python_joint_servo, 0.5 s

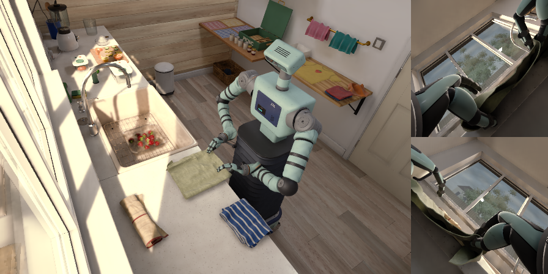R joints 7 41 -65 120 -61 -66 119, 362 -98 939, 81 21 -54, 53 13 84, 0, tips 13 32 106, 19 41 105, 7 42 106. L joints 45 37 -106 110 -30 -112 153, 382 65 928, 85 -24 -47, -45 12 -88, 60, tips 13 -4 105, 17 -76 105, 3 -78 105. Torso joints 337. Base. Camera 1006 820 2063, -41 -62 -67, -86 51 6
right.servo_j([0.125, 0.724, -1.130, 2.089, -1.065, -1.150, 2.082])
right.gripper.move(0.000)
right.move_thumb(0.013, 0.032, 0.106)
right.move_index(0.019, 0.041, 0.105)
right.move_middle(0.007, 0.042, 0.106)
left.servo_j([0.792, 0.649, -1.845, 1.916, -0.521, -1.956, 2.674])
left.gripper.move(0.060)
left.move_thumb(0.013, -0.004, 0.105)
left.move_index(0.017, -0.076, 0.105)
left.move_middle(0.003, -0.078, 0.105)
torso.move(0.337)
base.move(0.000, 0.000, 0.000)

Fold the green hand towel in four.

right.move_thumb(0.015, 0.057, 0.095)
right.move_index(0.016, 0.027, 0.098)
right.move_middle(0.004, 0.032, 0.101)
left.servo_j([0.783, 0.669, -1.847, 1.949, -0.532, -1.966, 2.665])
left.gripper.move(0.049)
left.move_thumb(0.012, -0.007, 0.105)
left.move_index(0.017, -0.069, 0.105)
left.move_middle(0.003, -0.070, 0.105)
